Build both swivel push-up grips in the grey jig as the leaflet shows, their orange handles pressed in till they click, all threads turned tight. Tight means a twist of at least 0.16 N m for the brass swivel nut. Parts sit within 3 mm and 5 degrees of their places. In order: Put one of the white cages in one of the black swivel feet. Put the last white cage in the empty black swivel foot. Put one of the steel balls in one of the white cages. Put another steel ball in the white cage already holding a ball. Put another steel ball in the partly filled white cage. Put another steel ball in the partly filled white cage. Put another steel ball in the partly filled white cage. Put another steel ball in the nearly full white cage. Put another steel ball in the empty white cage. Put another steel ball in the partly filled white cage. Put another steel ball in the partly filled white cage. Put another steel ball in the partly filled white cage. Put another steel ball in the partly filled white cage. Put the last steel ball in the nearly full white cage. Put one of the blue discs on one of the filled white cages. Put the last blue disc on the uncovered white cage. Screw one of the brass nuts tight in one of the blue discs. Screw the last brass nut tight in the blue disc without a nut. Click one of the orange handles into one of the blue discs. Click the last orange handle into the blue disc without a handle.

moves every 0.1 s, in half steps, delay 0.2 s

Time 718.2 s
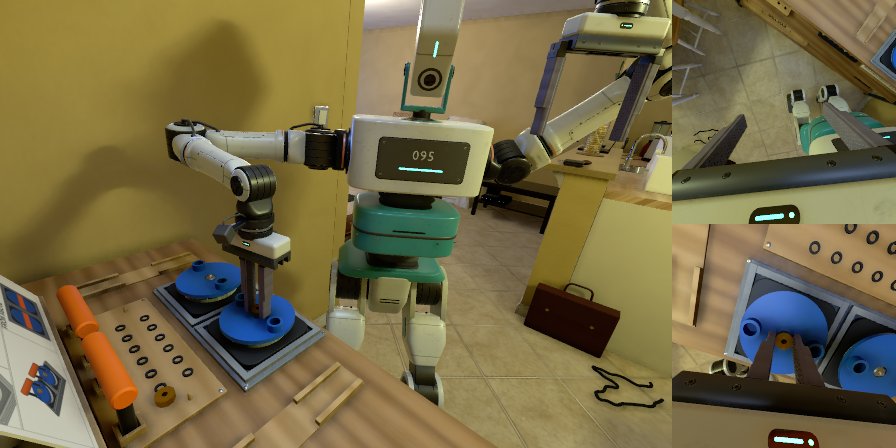C521 R467602382500600500419500558027e415528437 L604507390500600500400500503128e661475424

R500500500500620500500e500498498
R500500500500618500500
R500500500500618500500
R500500500500618500500
R500500500500618500500e500496498 Le500502500
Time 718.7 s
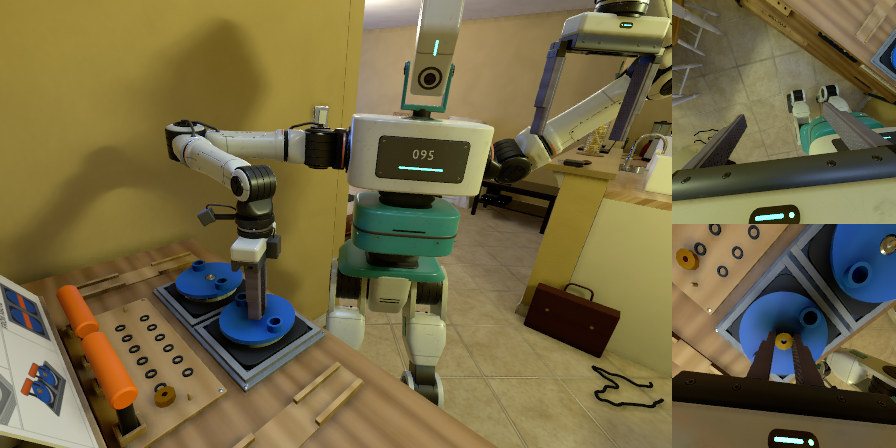C521 R467602382500600500517500599027e415528437 L604507390500600500400500503128e661475424

R500500500500620500500
R500500500500620500500
R500500500500618500500
R500500500500618500500
R500500500500620500500
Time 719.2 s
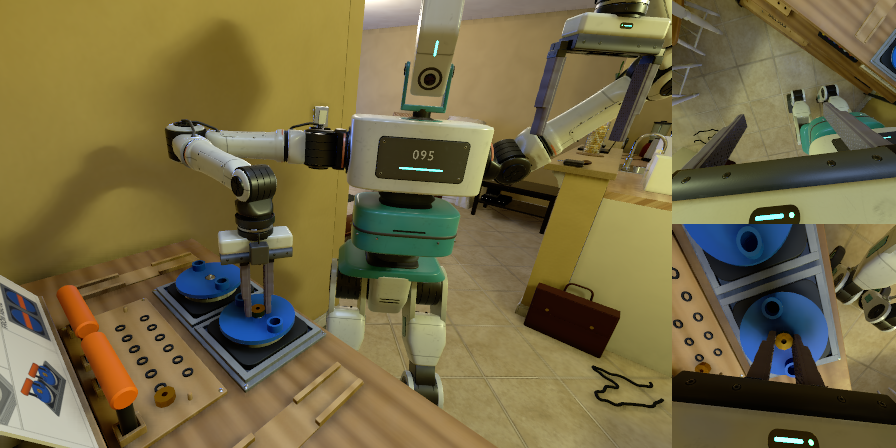C521 R467602382500600500596500528027e415528436 L604507390500600500400500503128e661475424

R500500500500620500500e500494498 Le500502500
R500500500500618500500
R500500500500618500500
R500500500500620500500
R500500500500620500500
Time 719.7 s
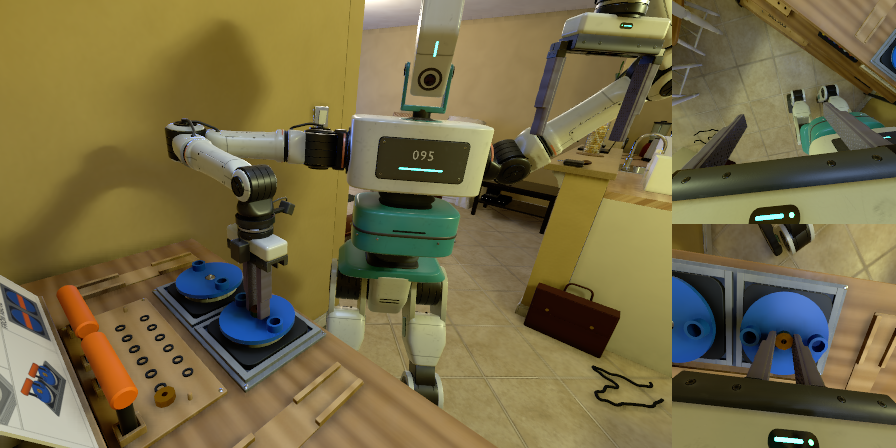C521 R467602382500600500567500425027e415528436 L605507390500600500400500503128e661475424

R500500500500618500500
R500500500500610500500
R500500500500570500500
hold
hold
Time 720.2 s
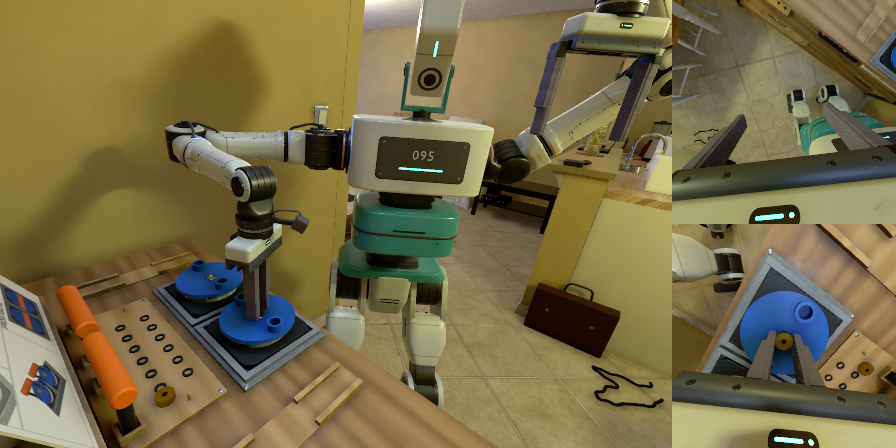C521 R467602382500600500464500407027e415529436 L604507390500600500400500503128e661475424

hold
R500500500500500500511
hold
hold
hold
R500500500500474500500
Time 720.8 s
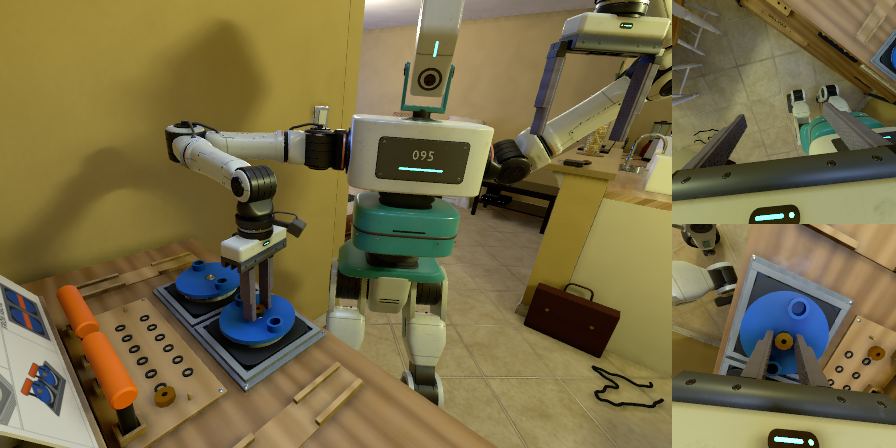C521 R467602382500600500454500411038e415529436 L604507390500600500400500503128e661475424

R500500500500430500500e500492500 Le500500502
R500500500500398500500
R500500500500388500500
R500502500500386500500
R500500500500386500500
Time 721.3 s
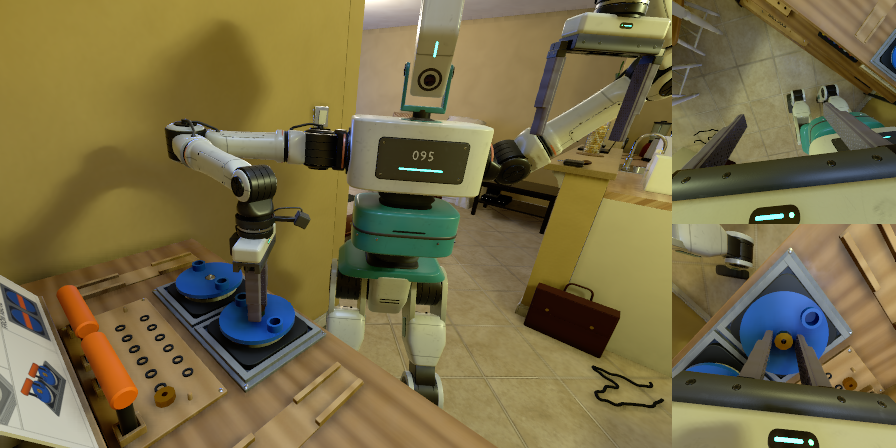C521 R467602382500600500508500400038e415528436 L604507390500600500400500503128e661475424

R500500500500386500500
R500500500500388500500
R498500500500388498500e500496502
R500500500500386498500
R500500500500386500500
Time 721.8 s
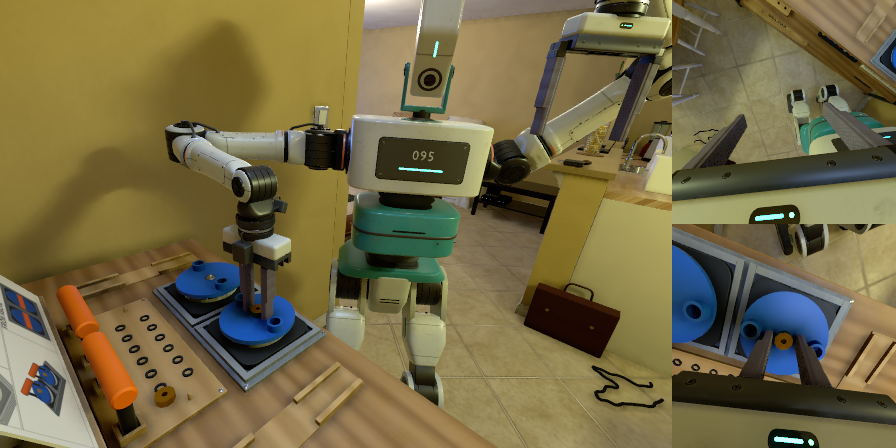C521 R467603382500600500591500460038e415529436 L604507390500600500400500503128e661475424

R500500500500388500500
R500500500500388500500
R500500500500386500500
R500500500500386500500e500494502 Le500502500
R500500500500388498500
